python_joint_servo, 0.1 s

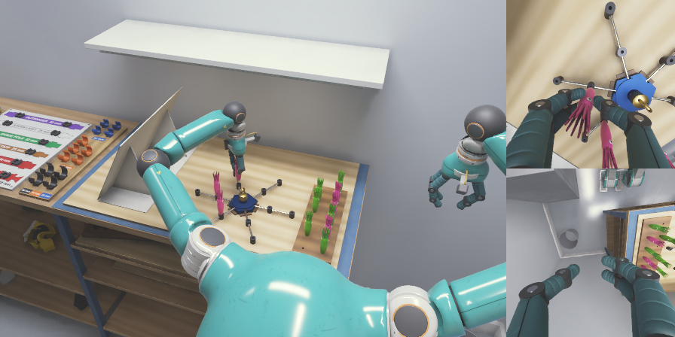R joints 167 92 -85 110 128 -115 -30, 358 -272 330, 16 1 -99, 0 100 1, 31, tips 0 -25 145, 12 24 147, -12 23 147. L joints 106 85 -60 92 -83 97 -107, 553 361 104, 9 1 -100, -76 -64 -7, 9, tips 0 11 144, 12 -15 146, -12 -16 146. Torso joints 371. Base. Camera -486 -124 975, 74 30 -60, 38 -92 0
right.servo_j([2.913, 1.609, -1.489, 1.914, 2.242, -2.002, -0.525])
right.gripper.move(0.031)
right.move_thumb(0.000, -0.025, 0.145)
right.move_index(0.012, 0.024, 0.147)
right.move_middle(-0.012, 0.023, 0.147)
left.servo_j([1.845, 1.485, -1.055, 1.598, -1.455, 1.698, -1.870])
left.gripper.move(0.009)
left.move_thumb(0.000, 0.011, 0.144)
left.move_index(0.012, -0.015, 0.146)
left.move_middle(-0.012, -0.016, 0.146)
torso.move(0.371)
base.move(0.000, 0.000, 0.000)

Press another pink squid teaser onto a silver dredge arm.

right.move_thumb(0.000, -0.024, 0.146)
left.servo_j([1.845, 1.487, -1.056, 1.608, -1.463, 1.695, -1.864])
left.gripper.move(0.000)
left.move_thumb(0.000, -0.023, 0.120)
left.move_index(0.012, 0.016, 0.129)
left.move_middle(-0.012, 0.015, 0.129)
